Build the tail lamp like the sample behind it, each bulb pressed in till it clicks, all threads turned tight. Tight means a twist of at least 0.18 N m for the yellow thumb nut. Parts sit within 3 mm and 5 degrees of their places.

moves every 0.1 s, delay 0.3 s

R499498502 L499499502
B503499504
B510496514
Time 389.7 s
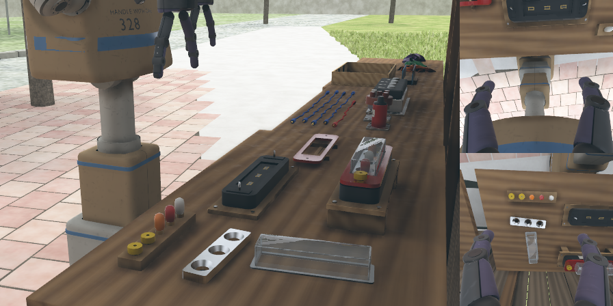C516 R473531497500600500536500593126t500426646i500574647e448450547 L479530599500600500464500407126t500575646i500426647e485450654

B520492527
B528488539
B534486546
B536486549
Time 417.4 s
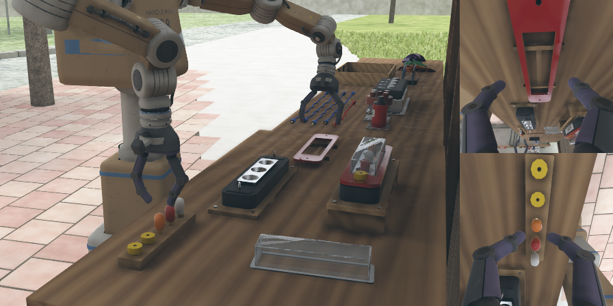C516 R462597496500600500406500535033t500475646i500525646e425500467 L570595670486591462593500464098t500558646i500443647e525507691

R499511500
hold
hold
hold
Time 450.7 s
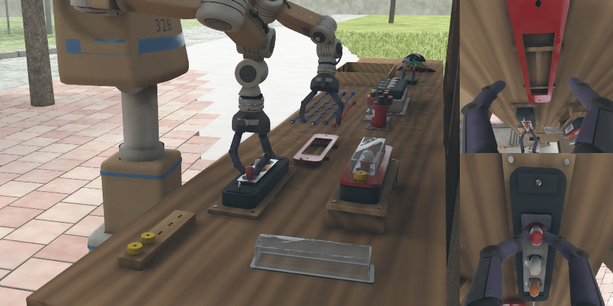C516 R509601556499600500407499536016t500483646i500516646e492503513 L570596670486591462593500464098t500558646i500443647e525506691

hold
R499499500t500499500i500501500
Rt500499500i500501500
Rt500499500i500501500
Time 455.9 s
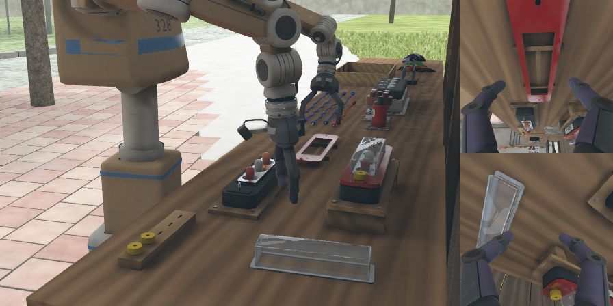C516 R525591491510599500489501599070t500457646i500543646e470498483 L570596670486591462593500464098t500558646i500443647e525506691

R507505468500517498500
R505508474499513498500
R503508483499508499500
hold
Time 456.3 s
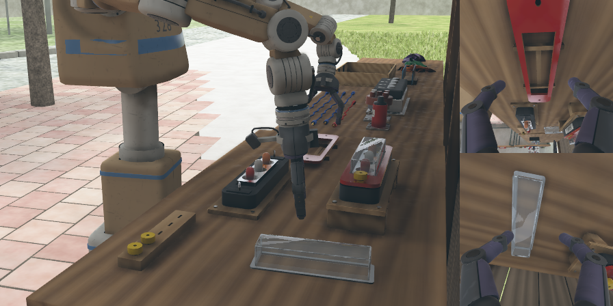C516 R530591475513599498518500598070t500457646i500543646e471500483 L570596670486591462593500464098t500558646i500443647e525506691

hold
hold
hold
R498499501
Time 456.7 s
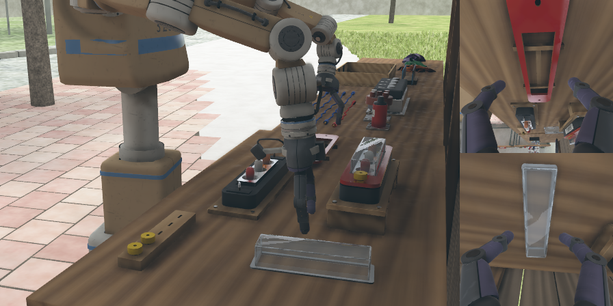C516 R531594469513599496527500596070t500457646i500543646e473503486 L570596670486591462593500464098t500558646i500443647e525506691

R499501501
R502511501
R505521501
R505527501
R504527501
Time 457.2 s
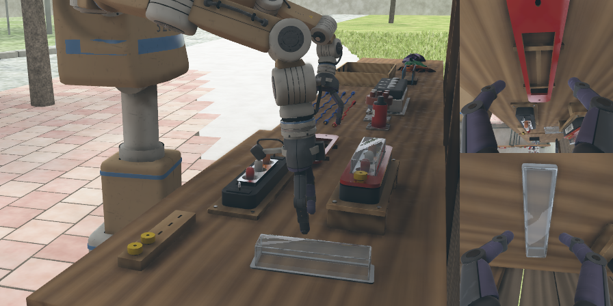C516 R531595469513599496527500596070t500457646i500543646e474503486 L570595670486591462593500464098t500558646i500443647e525506691

R501523501500499499500e512523523
R498519502
R497510501
hold
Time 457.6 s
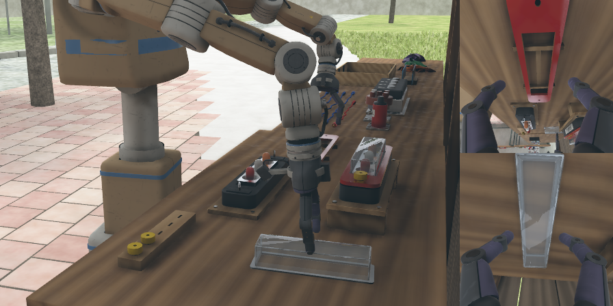C516 R534605469513599496527500596070t500457646i500543646e480512495 L570596670486592462593500464098t500558646i500443647e525506691

R497498502
R496498502
hold
hold
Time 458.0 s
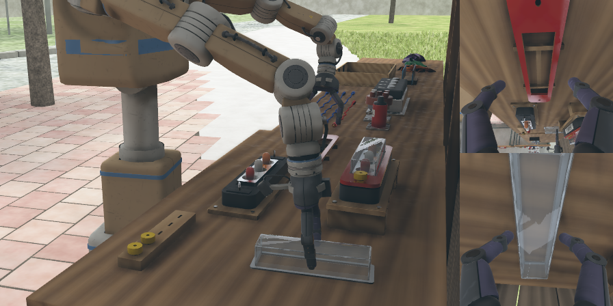C516 R535611469514599497526499596070t500457646i500543646e482517499 L570595670486591462593500464098t500558646i500443647e525506692

hold
hold
Rt500512500i500488500
hold
Rt500512500i500488500
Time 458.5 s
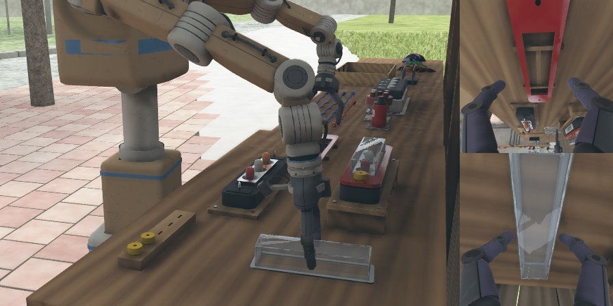C516 R535611469514599497526500596070t500457646i500543646e482517499 L570596670486591462593500464098t500558646i500443647e525506692

Rt500501500i500492500
Rt500504499i500493499
Rt500510498i500485497
Rt500515496i500481495
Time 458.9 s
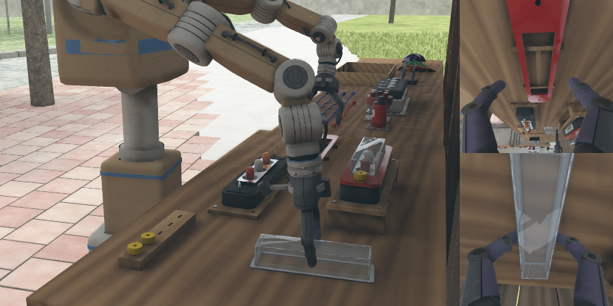C516 R535611469514599497526500596052t500466646i500535647e482517499 L570596670486591462593500464098t500558646i500443647e525506691

Ri500481495
R496493502t500515497i500479495
R496483502
R496473505500499500500
R495464512500496500500
R493457519500493500500
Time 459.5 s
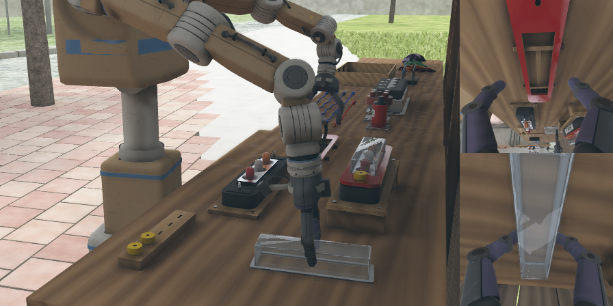C516 R535611469514599497526500597050t500467646i500534647e481516498 L570596670486591462593500464098t500558646i500443647e525506691

R492452524500491500500
R492452528500490501500
R493452532501489501500
R492459535501487501500
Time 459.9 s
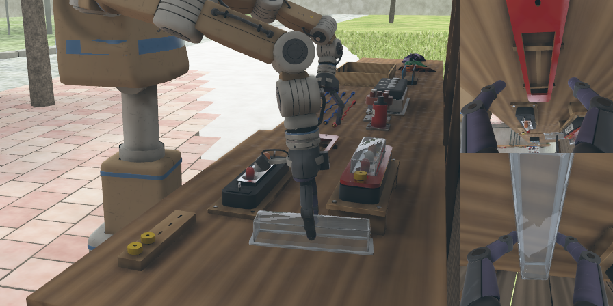C516 R534597473514599497521500598050t500467646i500534647e475505487 L570596670486591462593500464098t500558646i500443647e525506692

R491468537501486501500
R491477539500484500500e502484503
R491485541500482501500e504484505
R490492543501481501500e507490507
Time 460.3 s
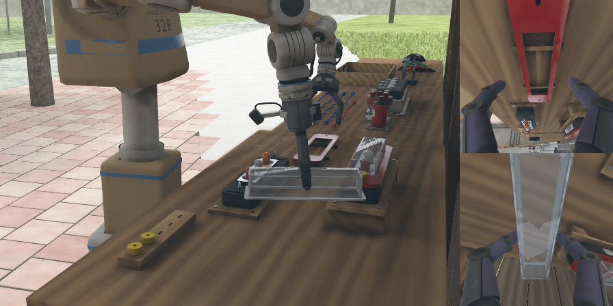C516 R531579485515599499505500600050t500467646i500534647e469494482 L570596670486591462593500464098t500558646i500443647e525507691

R489496545501481501500
R490497547501481500500
R490499547500481500500
R490499546500481501500
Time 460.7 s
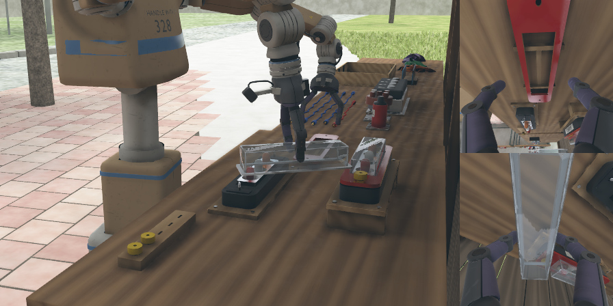C516 R528572499514599501484501599050t500467646i500534647e469488483 L570596670486591462593500464098t500558646i500443647e525507692

R489498546501481501500
R489499547501481500500
R490501545501481500500
R490504545500481500500e520501523
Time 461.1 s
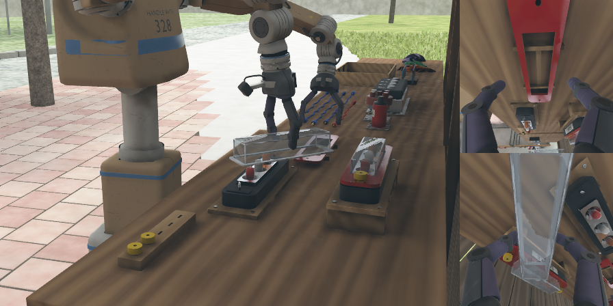C516 R525572518513599505458501591050t500467646i500534647e474487487 L570596670486591462593500464098t500558646i500443647e525507691

R491506543500481500500e520500526
R490511543500482500500
R490516544501482500500
R490521545501482500500
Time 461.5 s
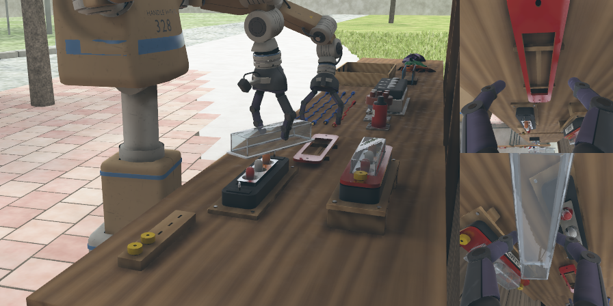C516 R521573540511599509432501573050t500467646i500534647e481487494 L570596670486591462593500464098t500558646i500443647e525506691

R490525544500482500500
R491524537500485500500
R493519528501489500500
R495512516501493500500
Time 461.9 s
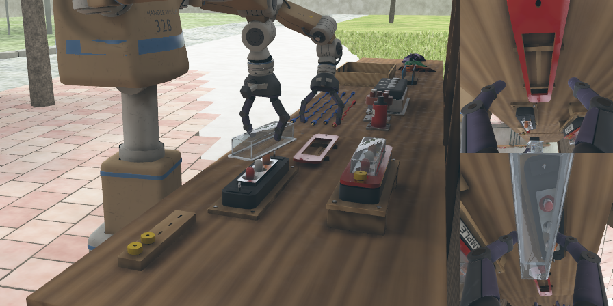C516 R518579557508599511416500555050t500467646i500534647e489491507 L570596670486591462593500464098t500558646i500443647e525507692

R497504506
hold
R499498499500500499500
hold
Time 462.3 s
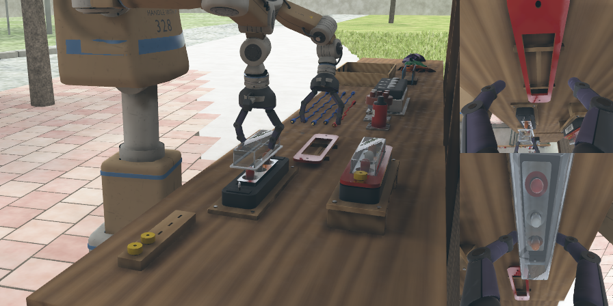C516 R515589572505599513407500536050t500467646i500534647e494497517 L570596670486591462593500464098t500558646i500443647e525507692

hold
R500507498
R501515497500501500500
R500517497
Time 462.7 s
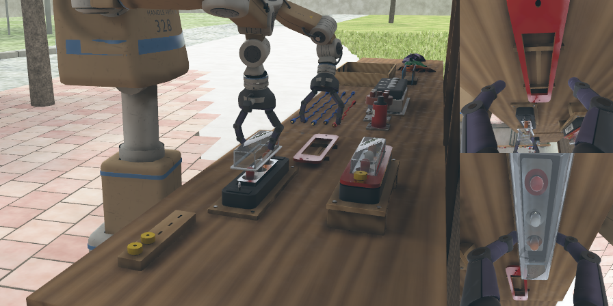C516 R515589572505599513407500536050t500467646i500534647e494498517 L570596670486591462593500464098t500558646i500443647e525507692

R500513498
R499510499
R498507499
R498507500
